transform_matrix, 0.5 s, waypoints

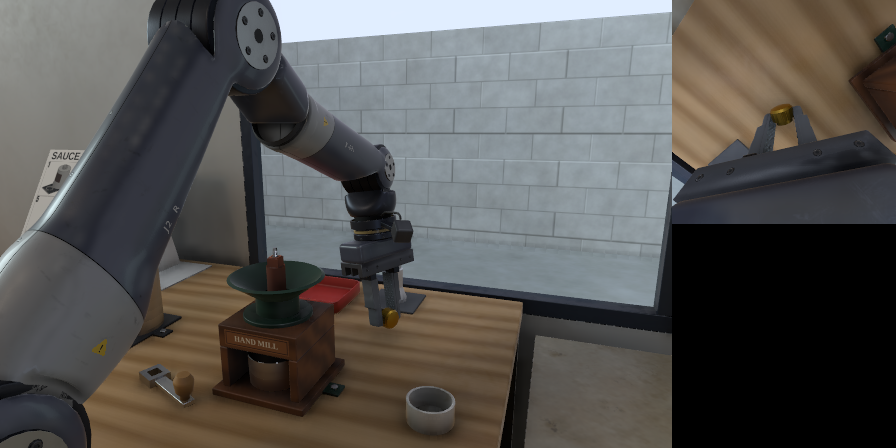R 602 -29 840, -5 -15 -99, -95 32 0, 28. Camera -46 -337 1157, 83 50 -23, 51 -86 -2
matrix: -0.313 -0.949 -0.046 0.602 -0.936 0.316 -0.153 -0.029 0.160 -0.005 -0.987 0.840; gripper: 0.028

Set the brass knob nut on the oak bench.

matrix: -0.313 -0.949 -0.046 0.601 -0.936 0.316 -0.153 -0.029 0.160 -0.005 -0.987 0.831; gripper: 0.015
